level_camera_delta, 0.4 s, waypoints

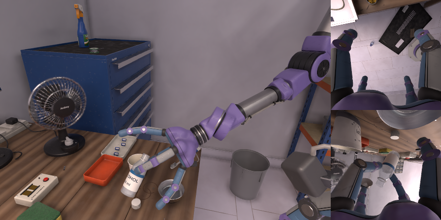R -61 403 471, -86 42 -28, 0 -56 -83, 36, tips 0 -27 178, 115 0 177, 0 28 178, -116 0 176. L 199 240 69, 0 100 0, -38 0 93, 195, tips 0 110 179, 110 0 179, 0 -110 179, -110 0 179. Camera 1132, 1 41 91, 100 -2 0

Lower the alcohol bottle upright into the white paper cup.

R481466548539500472485t500514493i501500500m500479489r500500500 L500500500
